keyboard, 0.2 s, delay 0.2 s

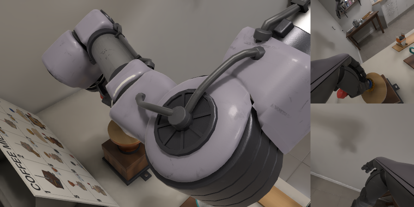R 562 285 1010, 0 100 0, -52 0 85, 96, tips 15 -12 123, 26 105 124, 5 106 125, -16 106 122, -40 102 103. L -56 487 464, -1 100 1, -67 0 -75, 15, tips 18 -32 124, 22 -61 125, 5 -64 125, -12 -43 56, -28 -40 50. Base. Camera 1455, 1 70 71, 100 -2 0

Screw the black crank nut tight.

L> x6 thumb 2 30 13 index 1 -16 6 middle 0 -14 7
